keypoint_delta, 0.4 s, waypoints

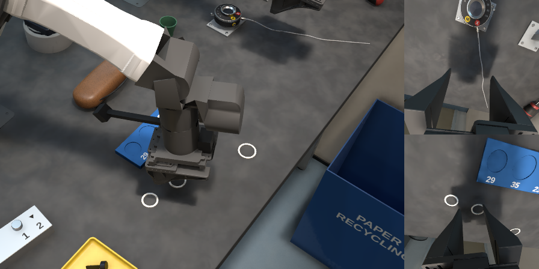R -16 706 464, 12 99 -2, 19 0 98, 41. L 220 638 868, -5 100 2, 49 0 87, 75. Camera 747, 6 79 61, 100 -8 0

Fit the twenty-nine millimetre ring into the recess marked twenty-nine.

R491508467497500497507500495 L500500500
